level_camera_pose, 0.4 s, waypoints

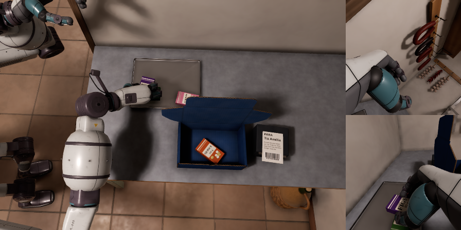R -100 925 466, 15 78 61, 99 -11 -10, 42, tips 22 26 153, 30 86 154, 6 91 155. L -267 580 521, 89 3 -45, -45 21 -87, 40, tips 21 -28 153, 30 -88 154, 6 -88 154. Base. Camera 1044, 1 94 35, 100 -1 0
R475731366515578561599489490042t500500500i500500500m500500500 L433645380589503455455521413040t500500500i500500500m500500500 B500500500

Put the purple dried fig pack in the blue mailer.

R470733343513578561599490491027t499511498i500494499m500493498
